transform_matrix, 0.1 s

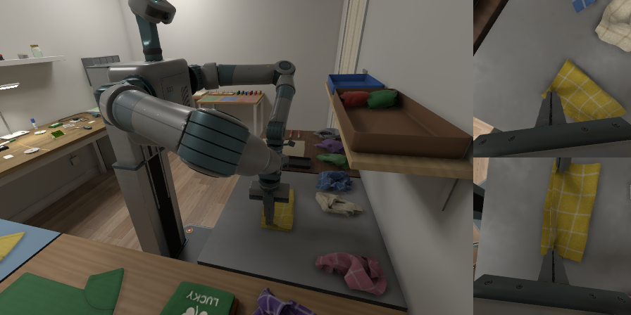R 502 -145 786, 0 9 -100, 100 5 0, 2. L 486 66 786, 0 -12 -99, 74 -67 8, 2. Camera 591 -769 1377, -27 85 -46, 96 28 -5
right matrix: -0.045 0.999 -0.003 0.502 0.995 0.045 0.089 -0.145 0.089 0.001 -0.996 0.786; gripper: 0.002
left matrix: 0.671 0.742 -0.001 0.486 0.737 -0.666 -0.117 0.066 -0.088 0.078 -0.993 0.786; gripper: 0.002

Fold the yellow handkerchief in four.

right matrix: -0.048 0.999 -0.002 0.500 0.995 0.048 0.090 -0.145 0.090 0.003 -0.996 0.779; gripper: 0.000
left matrix: 0.670 0.742 -0.002 0.483 0.738 -0.666 -0.108 0.066 -0.081 0.071 -0.994 0.780
